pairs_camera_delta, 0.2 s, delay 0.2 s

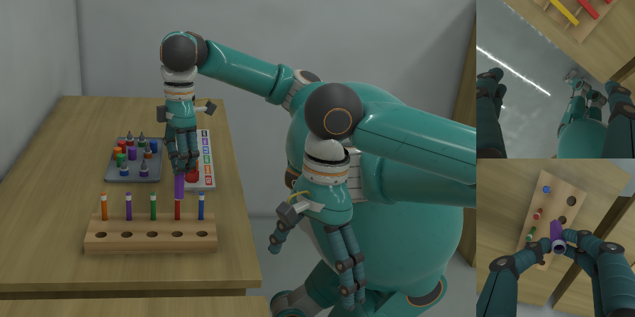R -125 13 1106, -4 92 38, 54 35 -77, 11, tips 0 -14 145, 12 16 146, -12 14 147. L 105 156 745, -5 91 41, -65 -34 68, 126, tips 0 75 145, 12 -74 147, -12 -74 147. Base. Camera 653, 5 -91 -40

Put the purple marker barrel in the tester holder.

R: position x=-5 y=-69 z=+92 rotation rx=-1.1 ry=+15.5 rz=+6.2 grip=-11 thumb thumb_x=+0 thumb_y=+9 thumb_z=-4 index index_x=+0 index_y=-8 index_z=-2 middle middle_x=+0 middle_y=-7 middle_z=-2 | L: position x=+0 y=-1 z=+0 rotation rx=-0.1 ry=+0.0 rz=+0.0 | base forward=+0 left=+0 turn_left=+0.0
